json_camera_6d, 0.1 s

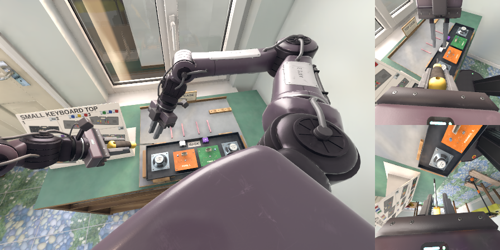R -133 32 563, -43 76 48, 63 63 -44, 25. L -229 72 501, 53 7 85, 57 72 -41, 31. Base. Head -39 55. Camera 732, 0 -57 -82
{"right": {"position": [-0.133, 0.032, 0.563], "rotation": [0.642, -0.115, 0.758, 0.635, 0.634, -0.441], "gripper": 0.025}, "left": {"position": [-0.229, 0.072, 0.501], "rotation": [0.632, -0.696, -0.341, 0.566, 0.716, -0.409], "gripper": 0.031}, "base": [0.000, 0.000, 0.000], "head": [-0.687, 0.960]}

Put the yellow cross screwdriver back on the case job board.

{"right": {"position": [-0.153, 0.033, 0.547], "rotation": [0.572, 0.001, 0.820, 0.635, 0.632, -0.444], "gripper": 0.025}, "left": {"position": [-0.227, 0.073, 0.500], "rotation": [0.561, -0.765, -0.315, 0.624, 0.641, -0.446], "gripper": 0.000}, "base": [0.000, 0.000, 0.000], "head": [-0.686, 0.960]}
